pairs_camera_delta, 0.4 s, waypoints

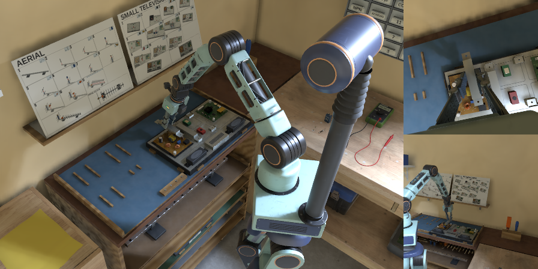R -151 -55 1814, -28 54 80, 65 -51 57, 25. Base. Camera 1299, 1 -74 -68

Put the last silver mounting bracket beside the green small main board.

position x=+98 y=-41 z=+47 rotation rx=-0.2 ry=-1.2 rz=-0.7 grip=-25 | base forward=+0 left=+0 turn_left=+0.0
